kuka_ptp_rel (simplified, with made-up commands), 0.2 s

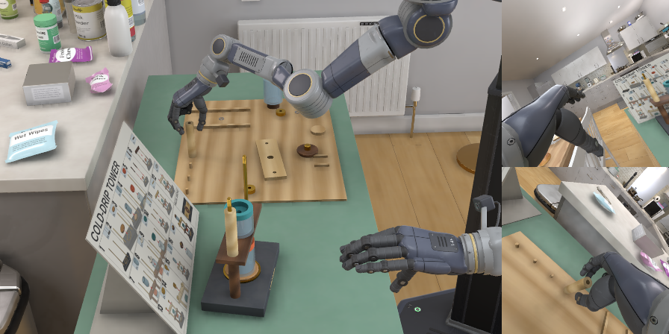R joints 61 58 63 54 -16 -71 -62, 202 -782 99, 0 0 -100, 64 -77 0, 34, tips 15 22 124, 24 71 126, 7 71 126, -10 40 66, -21 39 59. L joints 4 63 -36 38 107 -47 -67, 712 -67 289, 26 -68 -69, -43 56 -71, 96, tips 15 12 123, 21 -106 124, 4 -106 125, -13 -107 122, -28 -104 102. Torso joints 621. Base. Camera 1501 203 1013, -72 -44 -54, -50 86 -3

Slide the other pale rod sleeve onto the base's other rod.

R: GRIP(27.5)
R: SET_thumb({thumb_x -0.1, thumb_y 4.6, thumb_z 0.0})
R: SET_index({index_x -0.5, index_y -4.8, index_z 0.0})
R: SET_middle({middle_x 0.0, middle_y -5.2, middle_z 0.0})
